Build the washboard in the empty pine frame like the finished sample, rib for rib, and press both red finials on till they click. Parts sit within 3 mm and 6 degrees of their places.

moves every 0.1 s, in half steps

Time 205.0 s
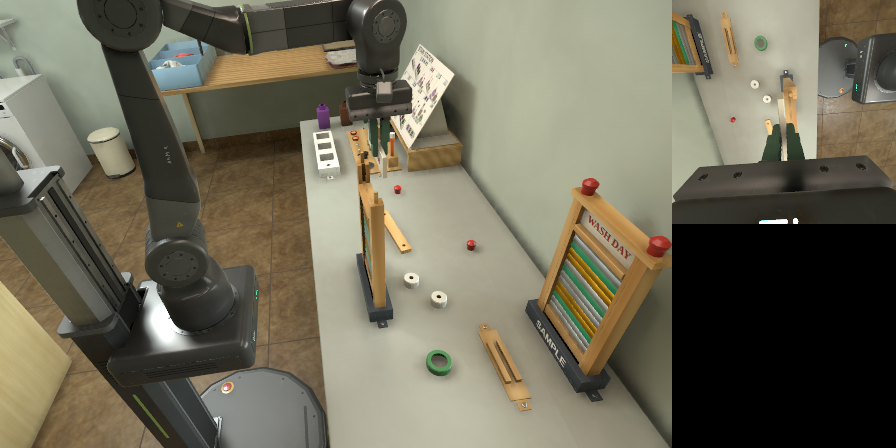C538 R510597423500600502401500488006e423522404

R464538535
R486538515
R497524505
R499512498
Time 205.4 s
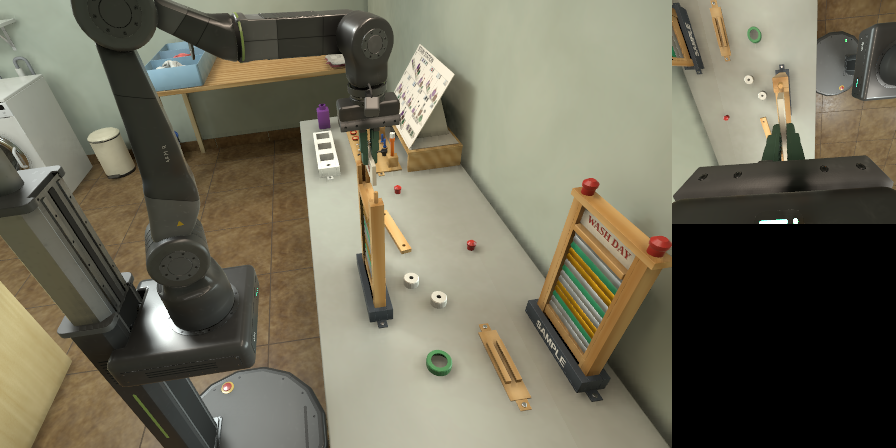C538 R507604426499600503401500488006e420522404

hold
hold
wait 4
R500500497
hold
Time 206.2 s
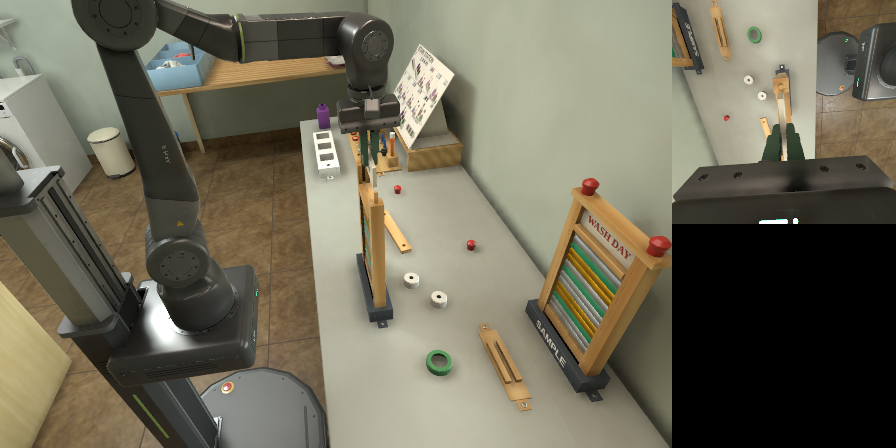C538 R507605426500600503401500488006e420522404

hold
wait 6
R498514501
R498530504
R498534504
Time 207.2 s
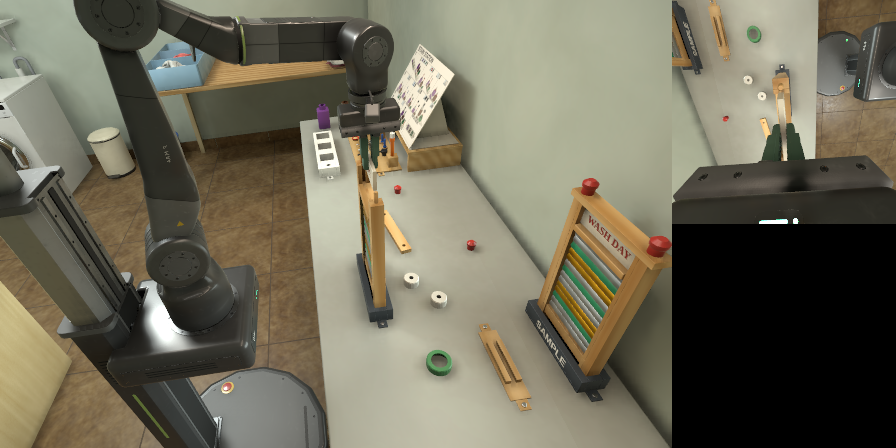C538 R507608426500600503401500488006e421522405

R500528503
R500522500
R499518498
R499510496
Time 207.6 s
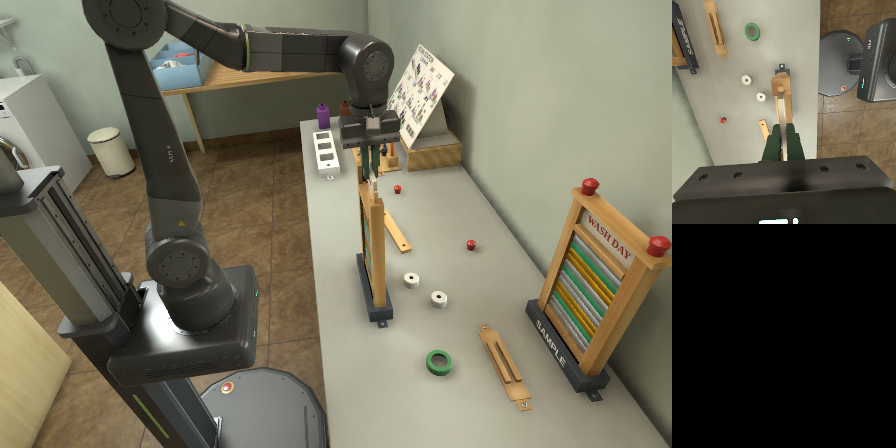C538 R508613426499600503401500488006e423522405

R499506493
R499504496497500500500
R499504498
R499504498497500500500
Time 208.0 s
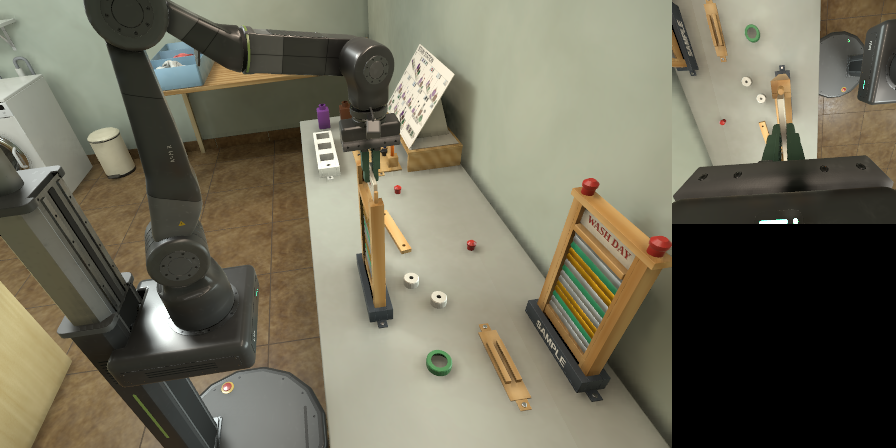C538 R508614426500600502401500488006e423522406

R499504498497500500500
hold
hold
hold
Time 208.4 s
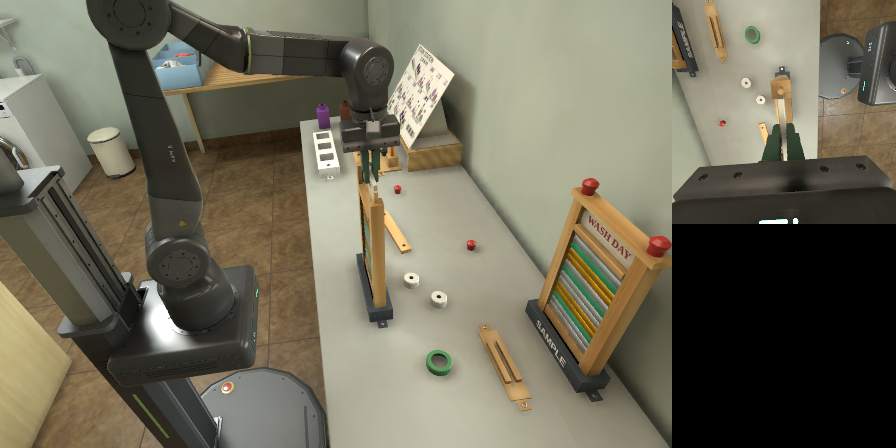C538 R508615426500600501401500488006e424522406

R498512501
R498528501
R498536501
R498536501
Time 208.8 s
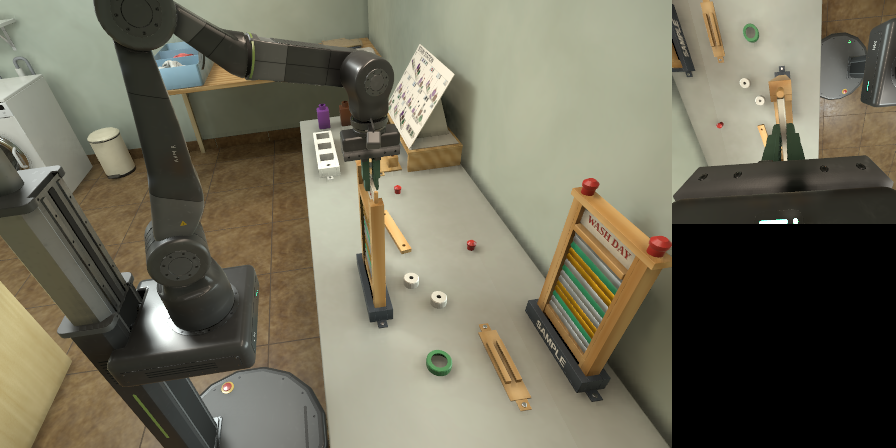C538 R508621426499600500401499488006e426523407

R497532500
R499522498500500500513
R499512498
hold
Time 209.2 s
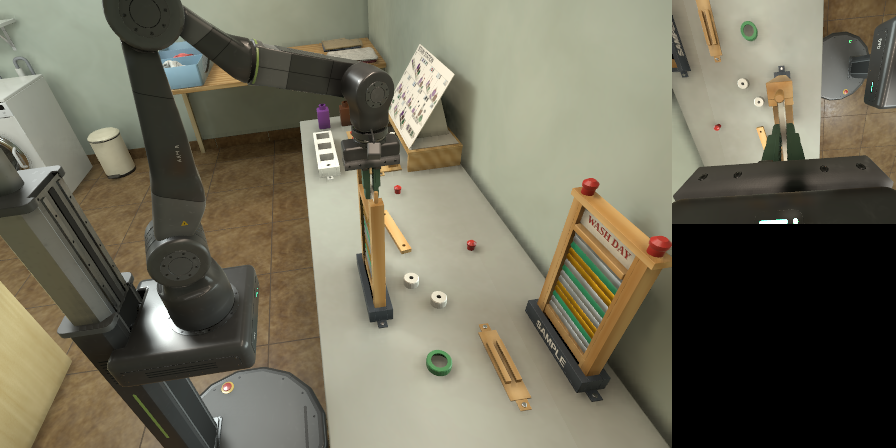C538 R508625426499600500401499488006e428523408

hold
hold
hold
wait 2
R498476501
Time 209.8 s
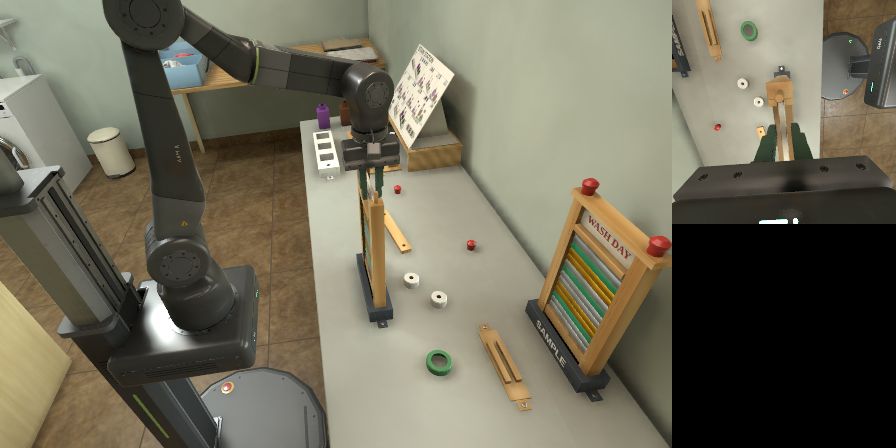C538 R507625426499600500401499488019e428523408

R498450501
R499426498
R499414498
R499420498
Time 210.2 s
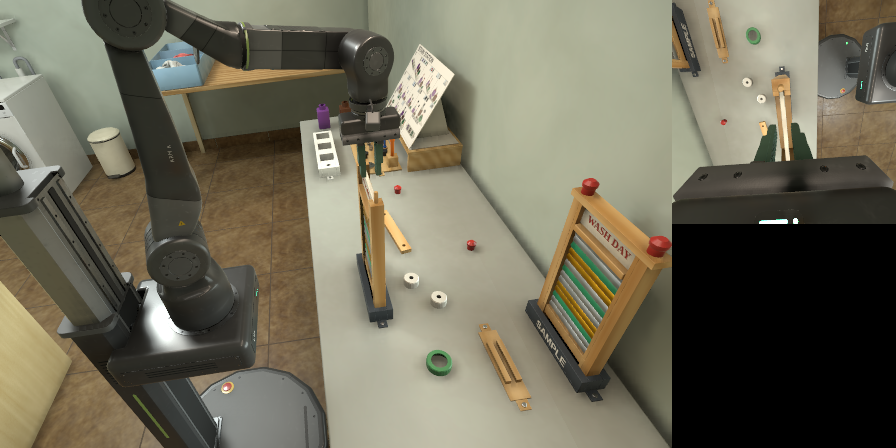C538 R508609426500600500401500488019e423522405

R499438498
R499466498
hold
hold
hold
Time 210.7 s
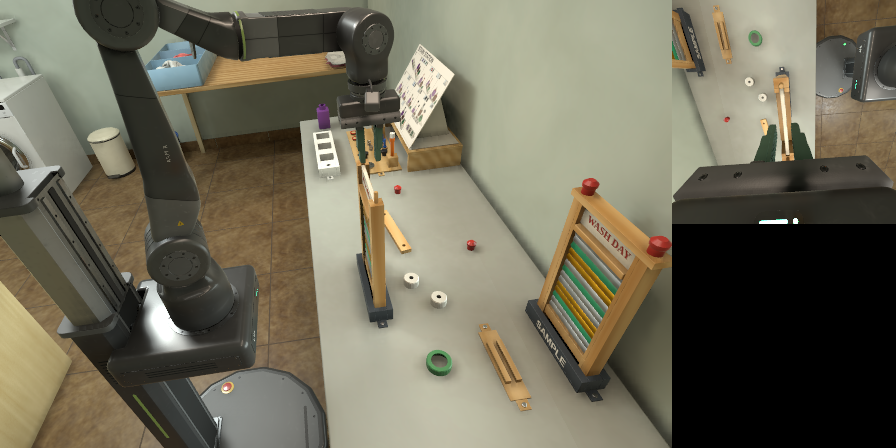C538 R508603426499600500401499488019e421522404

hold
hold
B500505500
B500516500
R498498504 B500528500
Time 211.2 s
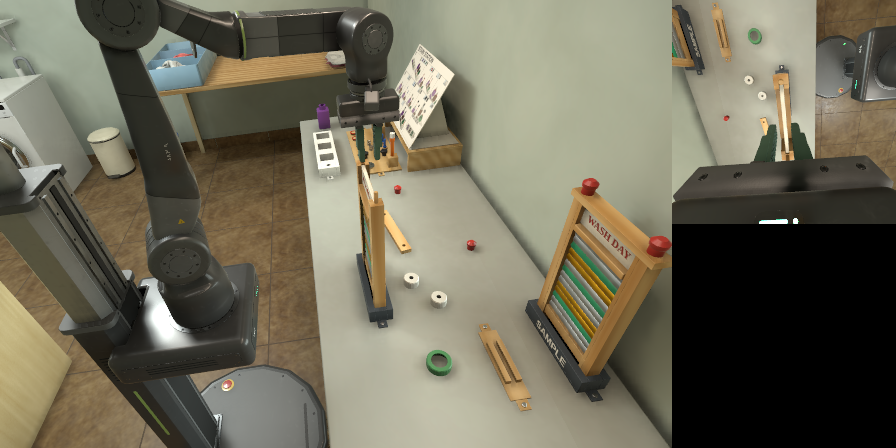C538 R507603429499600501401499488019e420522407

B500539500
B500548500
B500556500
B500562500
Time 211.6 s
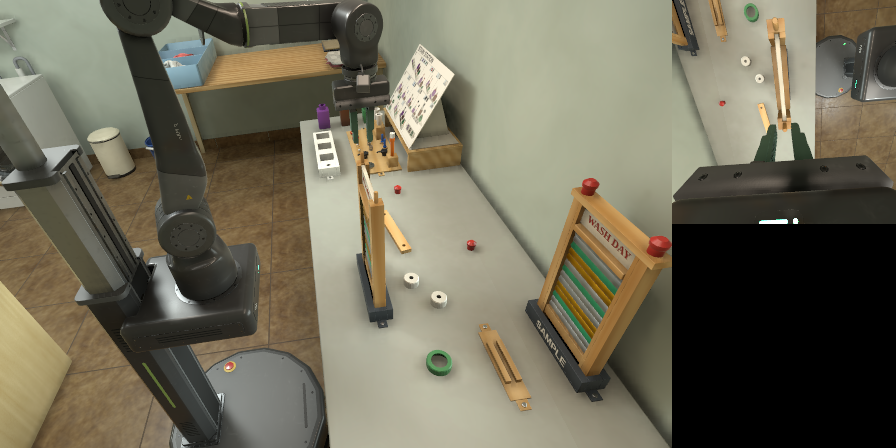C538 R505603451499600501401499488019e418522426

B500566501
B500568501
B501567500
B501564500
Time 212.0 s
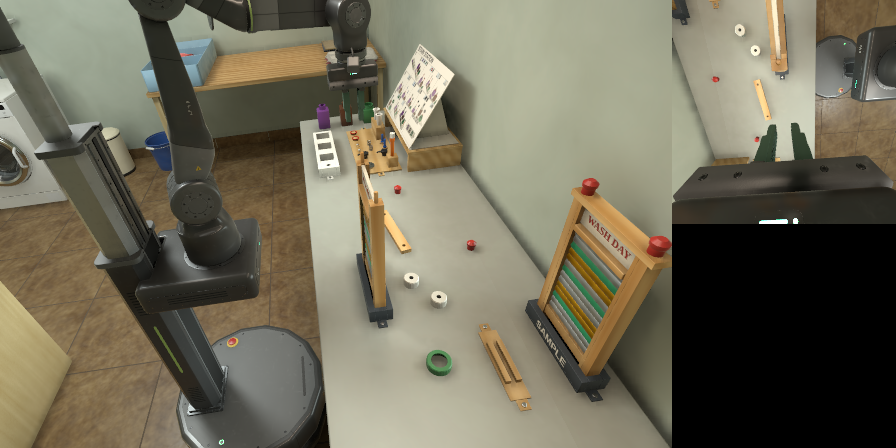C538 R501603480499600500401499488019e415522455

B500560500
B500553500
B500545500
B500536500
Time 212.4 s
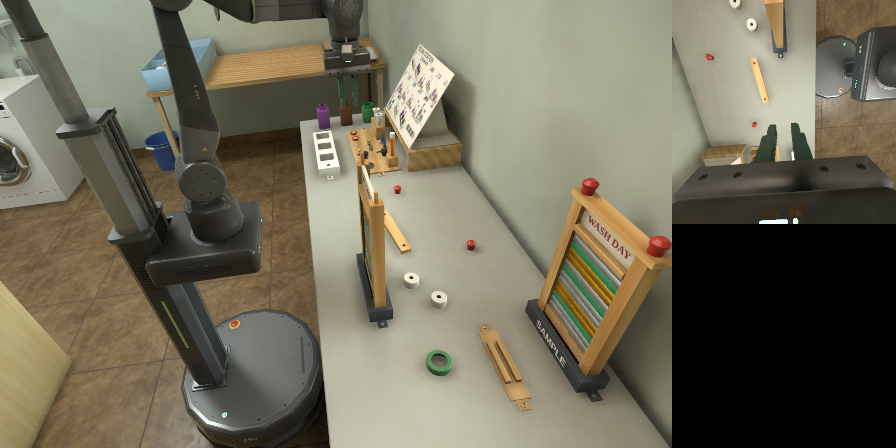C538 R499603502499600500401499488019e412522478

B500525500
B500513500
hold
hold
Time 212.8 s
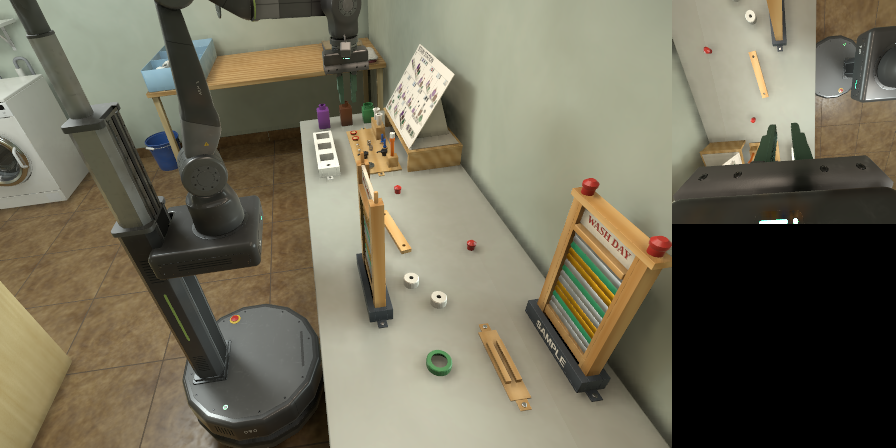C538 R498603507499600500401499488019e411522485

hold
hold
hold
hold
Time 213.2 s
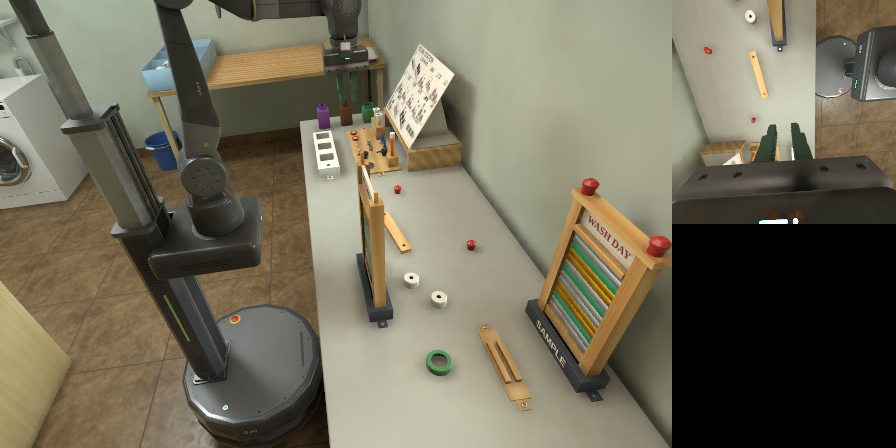C538 R498603507499600500401499488019e411522485

hold
R509516492500498500500
R520538483
R531566475500494500500
R539588471500492500529
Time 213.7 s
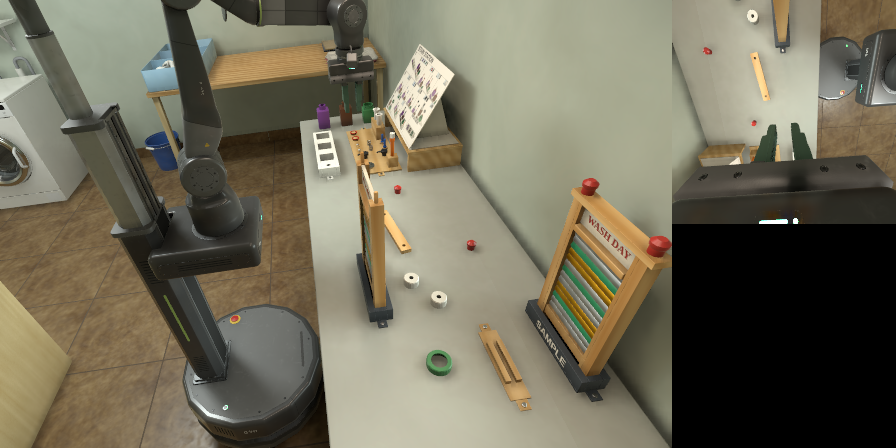C538 R502610504499600500401499486019e416523486

R543604467499490498500
R545610466500490497500
R542612466500490497500
R542612466499490498500
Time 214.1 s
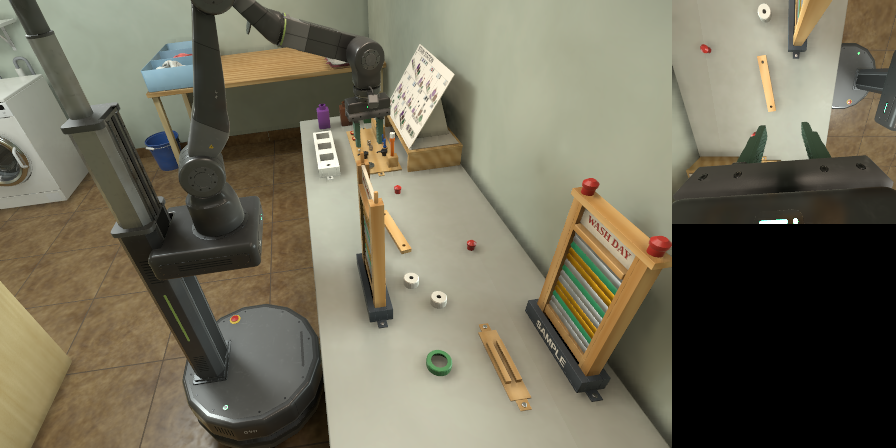C538 R511634497500600500402500478048e432527489

R545612466499492498500
R545612466502494499500
R545612466
R542608466
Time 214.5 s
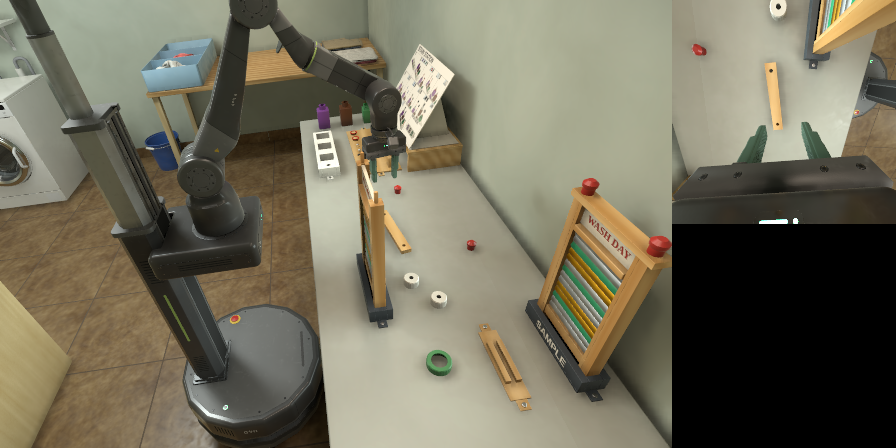C538 R521658490499600501403500474048e453537491

R539600468499500498500
R533588474
R522566483
R512544489
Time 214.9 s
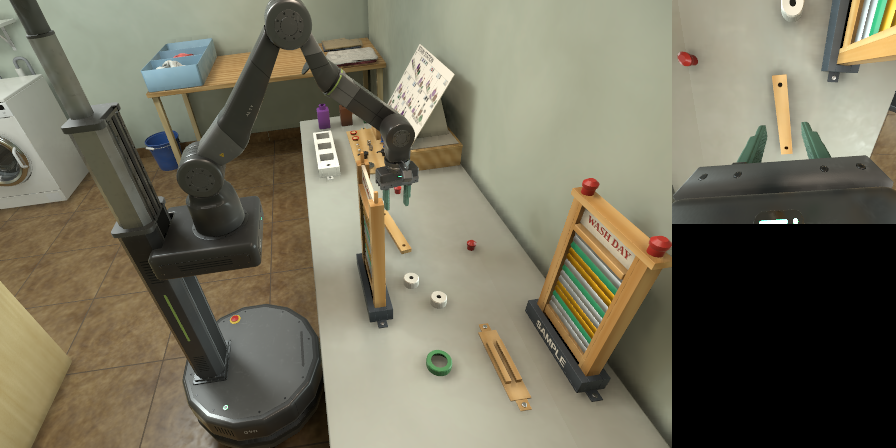C538 R529677484500600500403500474048e468548490

R503520495
R499506498
hold
hold
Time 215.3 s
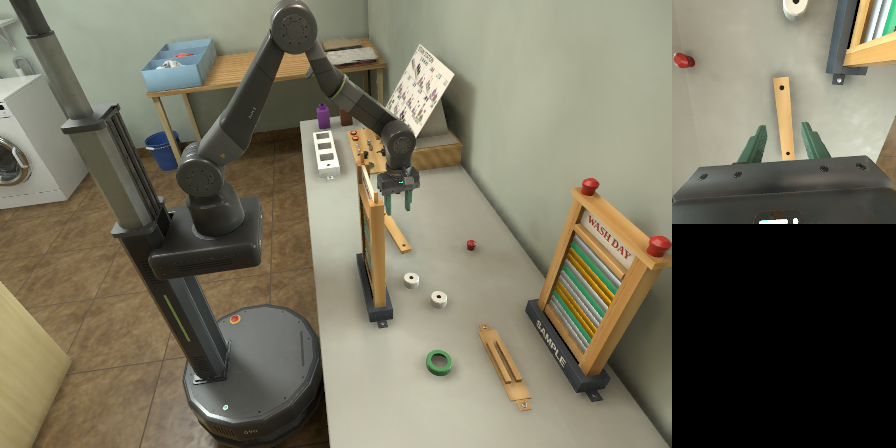C538 R529680484500600500403500474048e470550490

R498522501
R498548501
R500574500
R499584498
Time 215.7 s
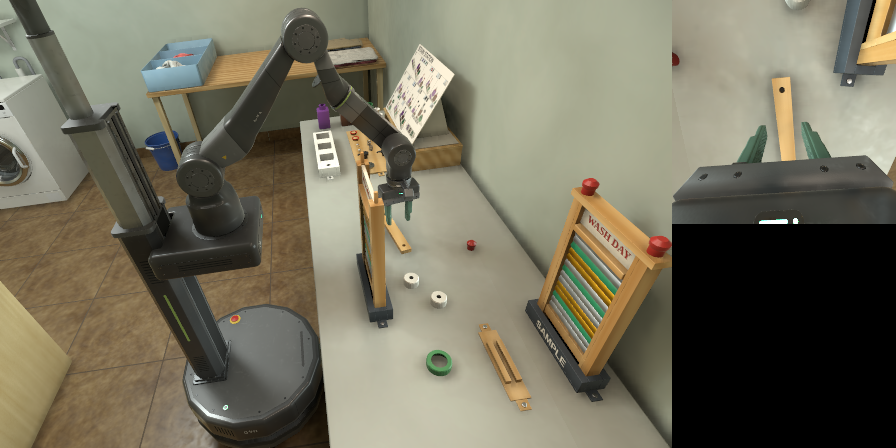C538 R529692484500600500403500474048e476556491

R497580500
R497566500
R497548500
R497532500
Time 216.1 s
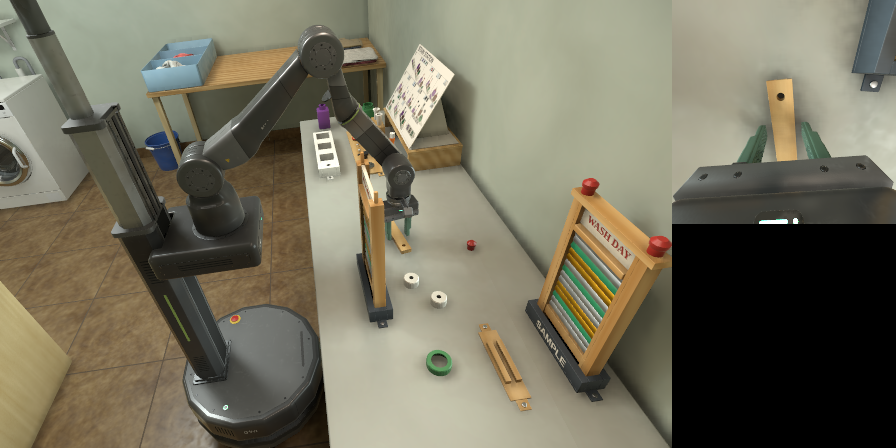C538 R529705484500600500403500474048e483565493

R497514500
hold
hold
R499498498500500500460
R500500500500500500460
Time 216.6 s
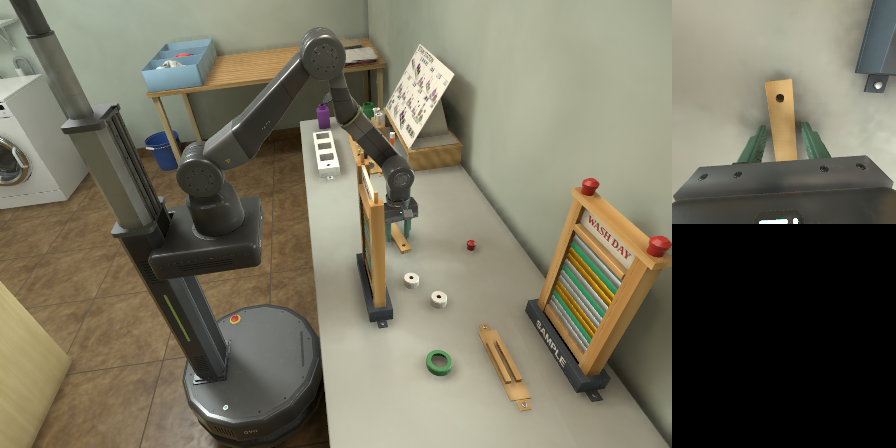C538 R529706484500600500403500474048e484567493

R498500501500500500460
hold
R497498500500500500461
hold
R499498498
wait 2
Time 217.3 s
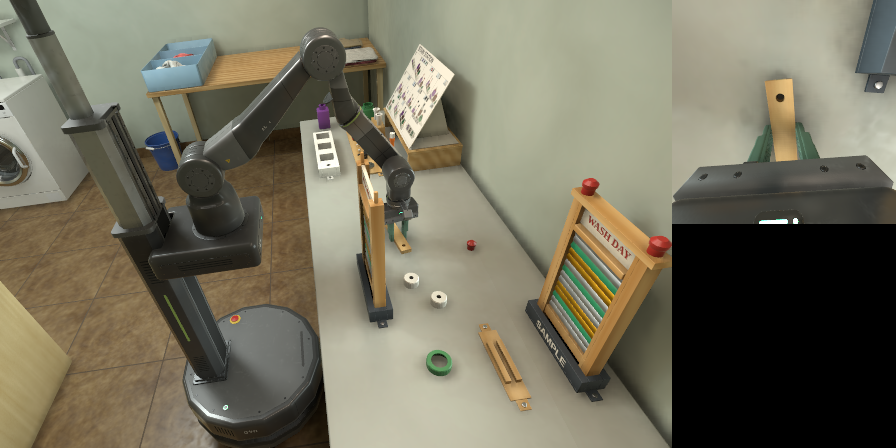C538 R529706484500600500403500474030e484567493

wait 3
R499474498
R497444497
R496414490
R497396481
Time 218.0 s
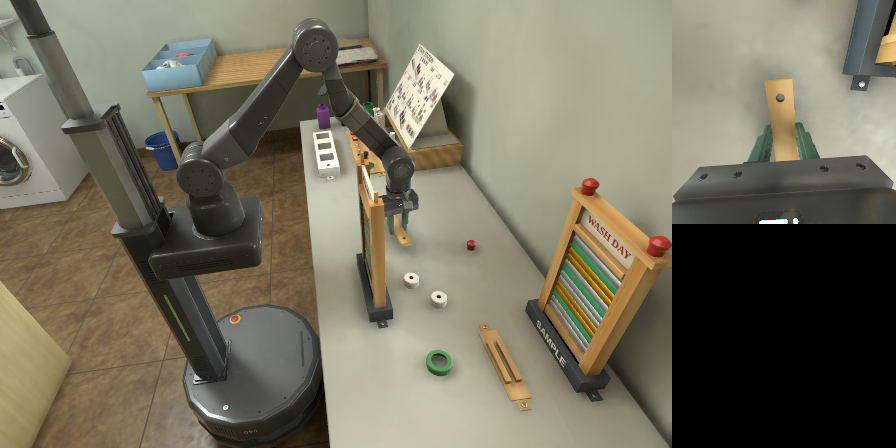C538 R529696483500600500403500474030e479560491

R496384471500502500500
R495380464500504500500
R496380459501506502500
R494380457501506502500
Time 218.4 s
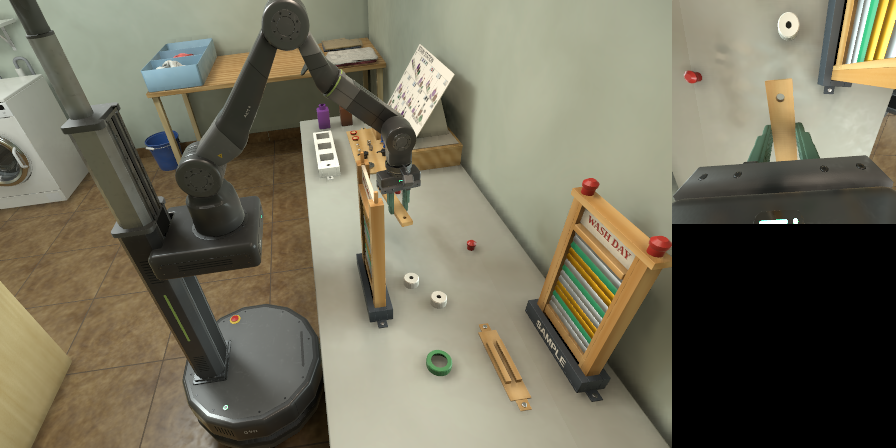C538 R528671476500600501403500477030e465545485

R494380454501506502500
R493380453
R493382453502506499500
R493382453502506499500
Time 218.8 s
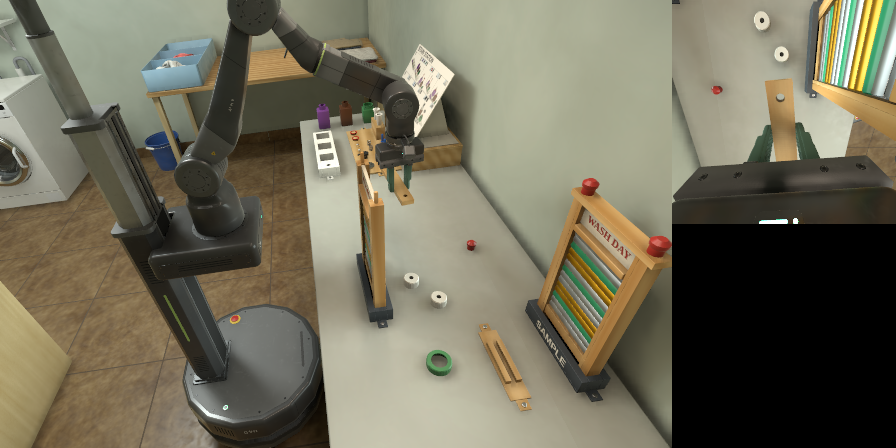C538 R527646466500600502402501480030e451535479

R492382451501506502500
R492384448501506502500
R491388444501506502500
R485390438501506502500
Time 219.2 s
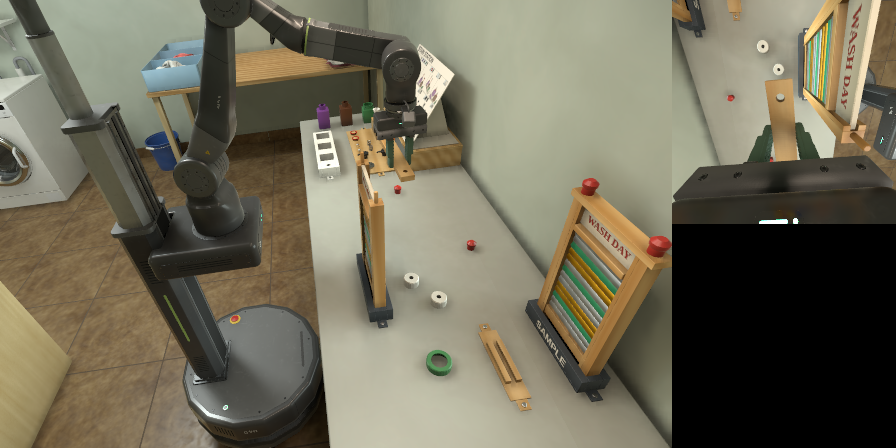C538 R526621454500600503401500485030e442531475

R481400426
R476412415500504500500
R469446405500504500500
R465478403500504500500
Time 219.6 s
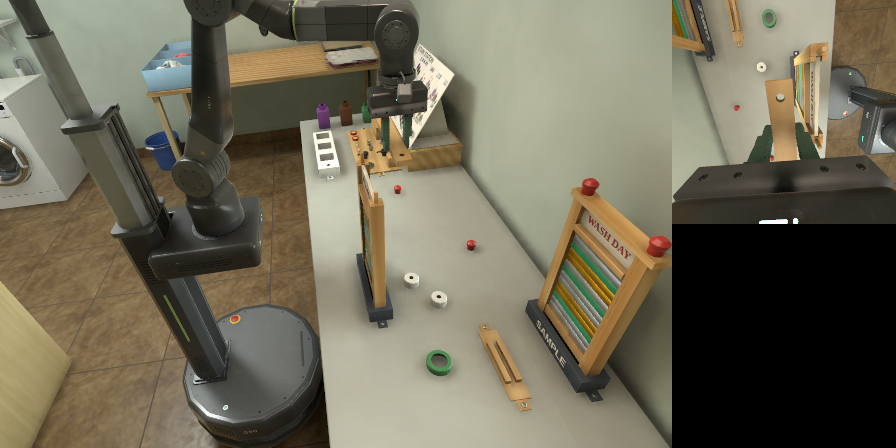C538 R521603437500600504401500488030e437529470

R471512424
R482532455
R493534483
R497524497
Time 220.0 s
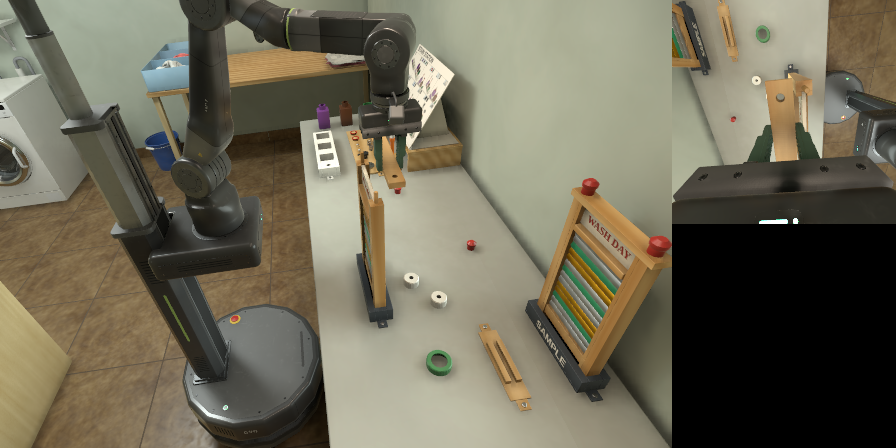C538 R517608425499600504401500489030e437529466

hold
R497502503
hold
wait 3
R495498504
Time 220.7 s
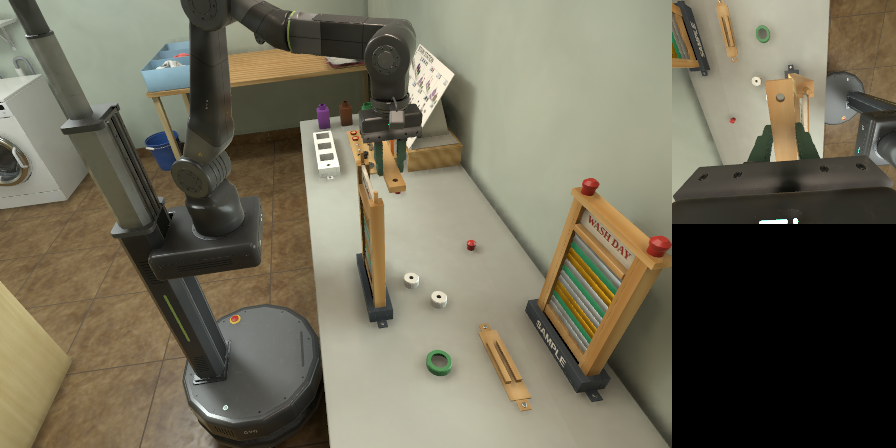C538 R517610425499600504401500489030e438530465

hold
hold
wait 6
R484498500
R472500498
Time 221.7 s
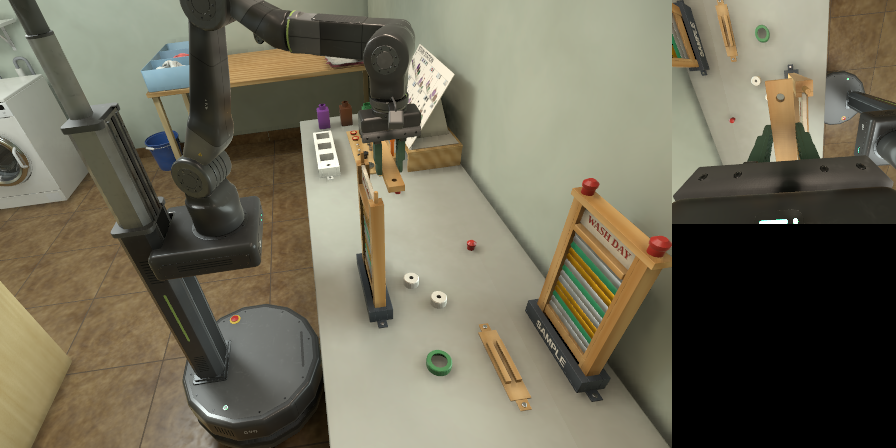C538 R516610425499600504401500489030e437529466

R462498496
R460498497
R466498498
R477498499
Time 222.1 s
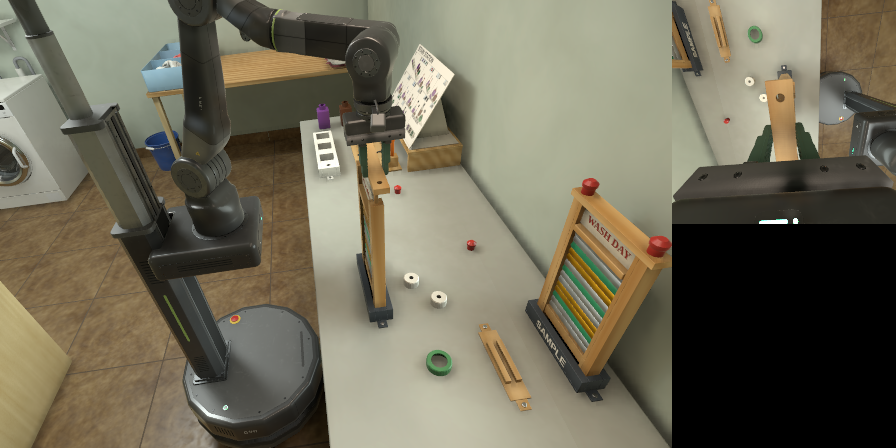C538 R509610424500600504401500489030e431527467

R487502501
R494506502
R497508503
R498510501
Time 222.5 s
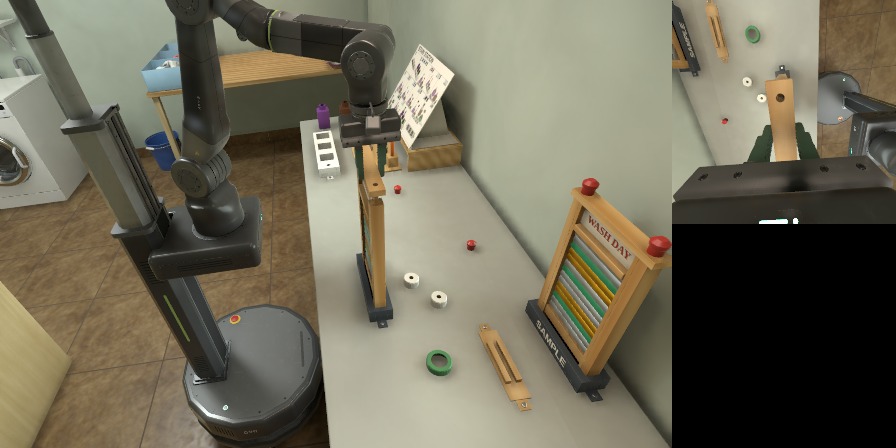C538 R508611424500600504401500489030e430527467

R498510501
R498508501498500501500
R497504503497500500500
R497502503496500498500
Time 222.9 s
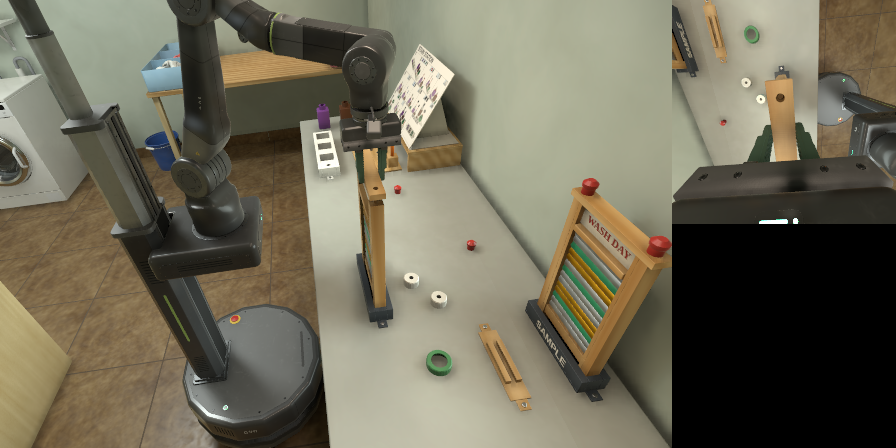C538 R508613424499600503401499489030e431527467

R498502501496500498500
R498502501497500500500
hold
hold
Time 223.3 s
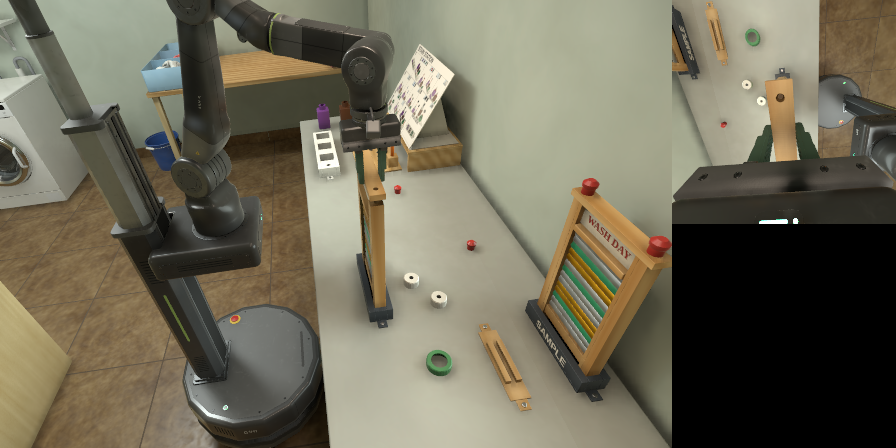C538 R508614424500600501401500489030e431527467

hold
R497508503
R497518503
R498522501
R498518501500500500513
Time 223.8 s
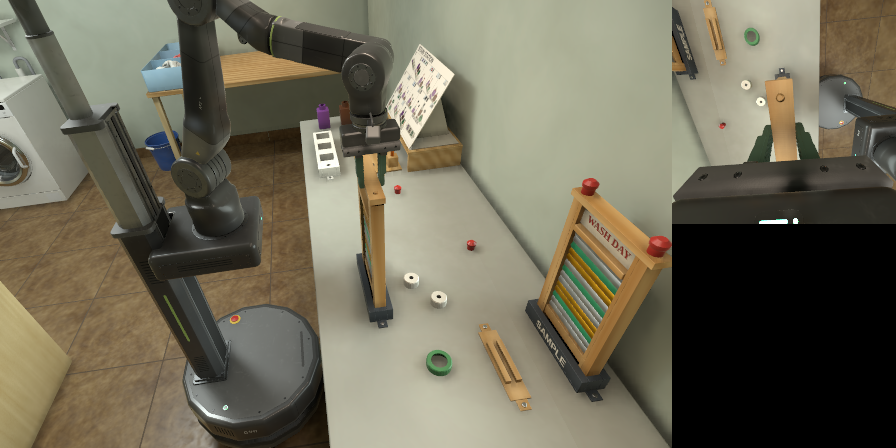C538 R508617424500600500401500489030e432527467

hold
hold
hold
hold
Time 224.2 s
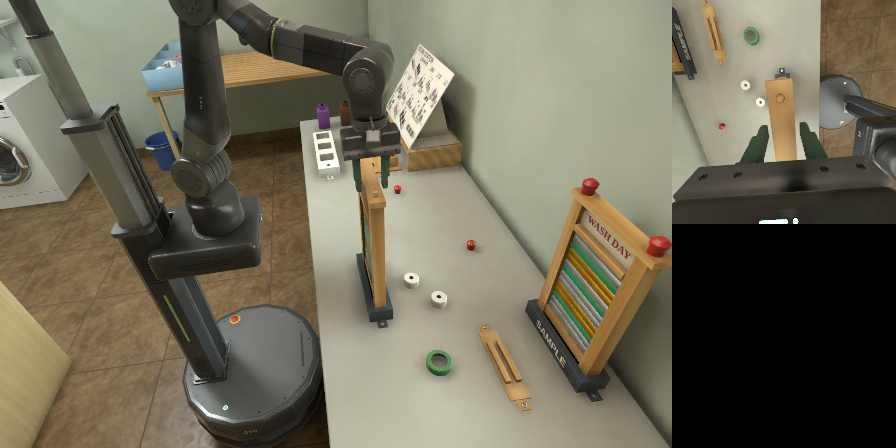C538 R508618424500600500401500489043e432527467

hold
R498474501
R502450506
R530442525499506498500
R561454545500512500500
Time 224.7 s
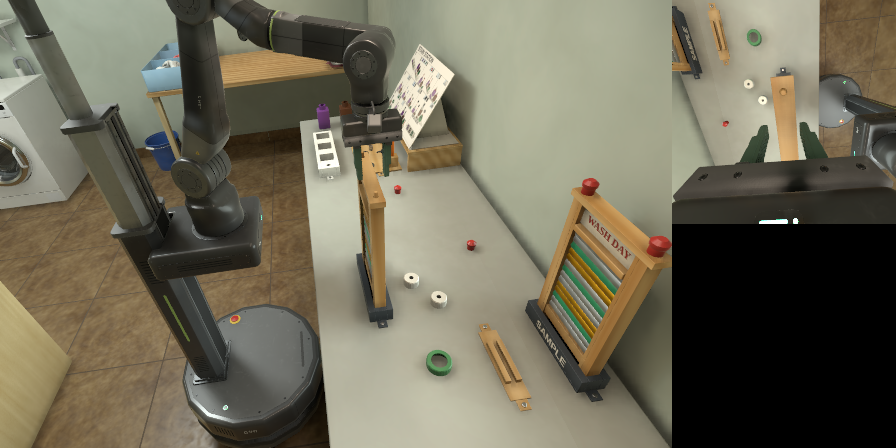C538 R510610426500600500400500491043e431527468

R587488559500518500500
R598524563500522500500
R595556560500524500500
R589572555500524500500
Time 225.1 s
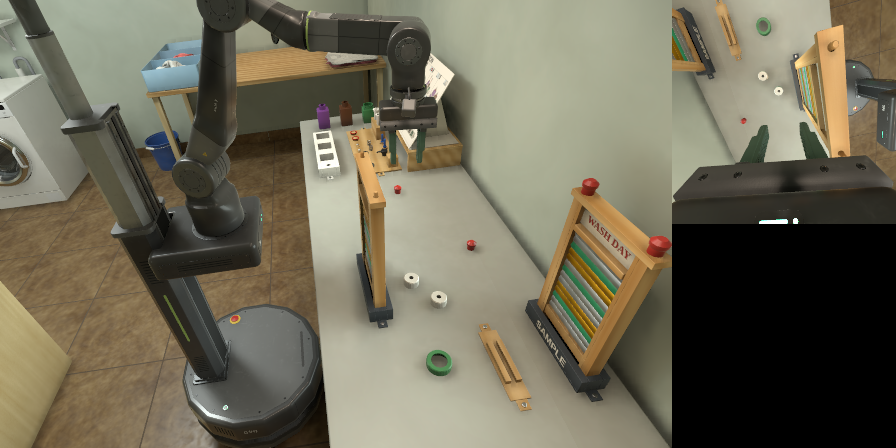C538 R530614439499600500400499506043e446533470

R583582549502524499500
R581588546500526497500
R577592545500528497500
R575594543500528500500
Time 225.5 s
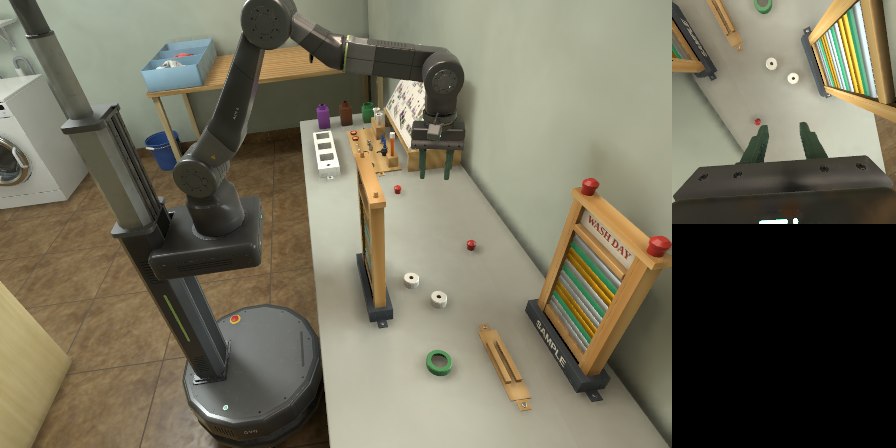C538 R548632449500600500403500525043e463544473

R574594542500526500500
R574596542500526497500
R570596540500526497500
R567600540500526497500
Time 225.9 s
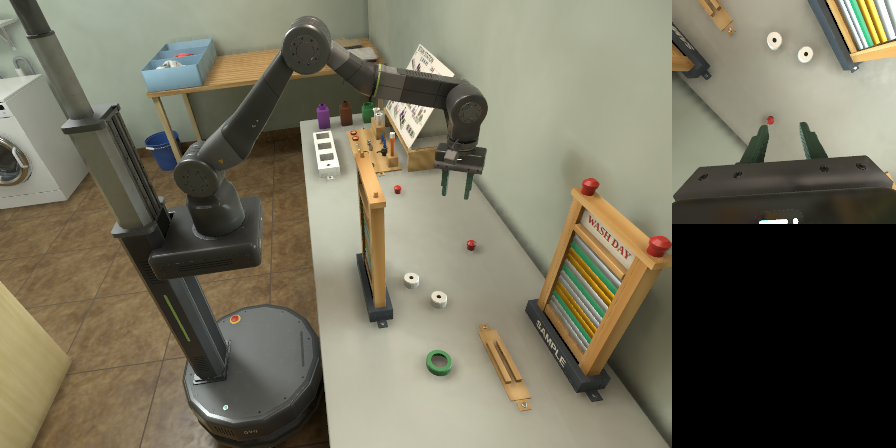C538 R564653458499600500410499543043e480559476

R564604537499524498500
R557606532500522500500
R547604526502518499500
R531594518500516497500
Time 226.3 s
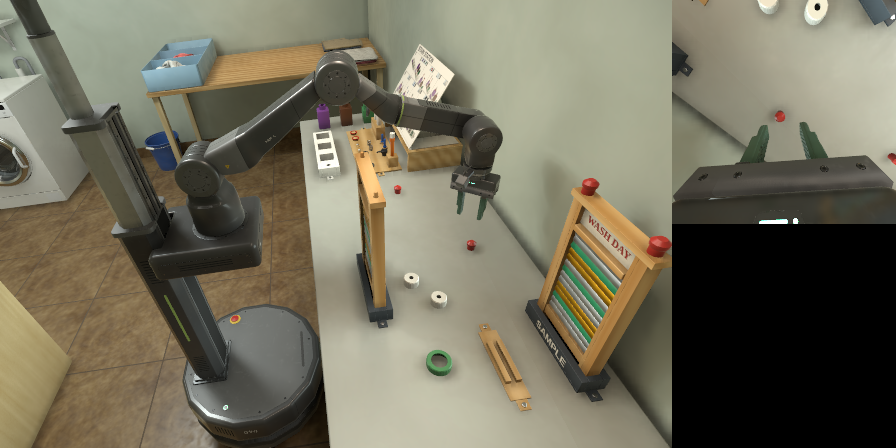C538 R576676465499600500418499557043e493579480

R516572510500512497500
R507548505
R501522502500502500500
R498506501500502500500
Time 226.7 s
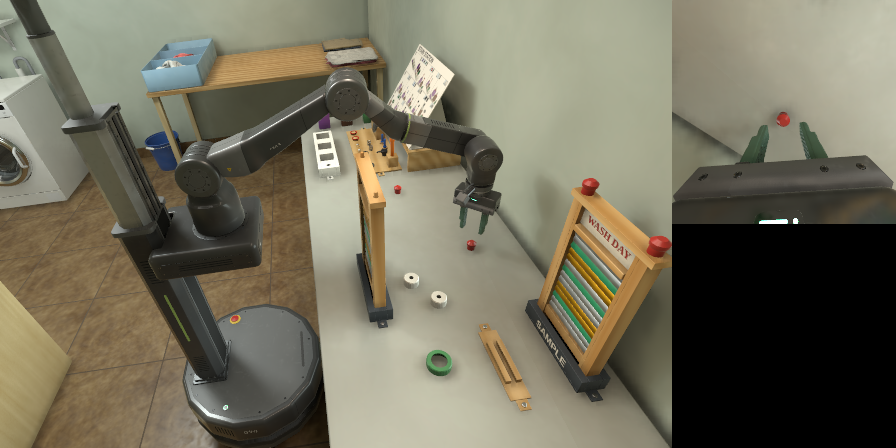C538 R579687466500600500421500562043e497588480

hold
hold
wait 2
R505522506
R512548514
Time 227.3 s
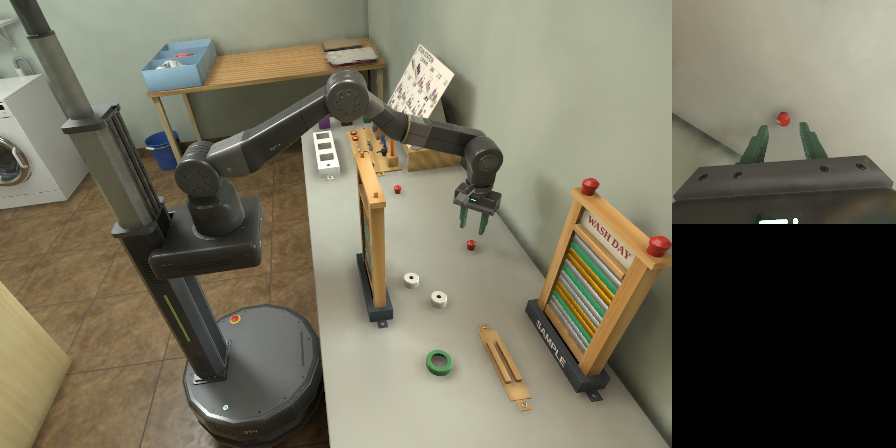C538 R580689466500600500422500562043e498589481

R511568512
R504566505
R500552500
R497534500
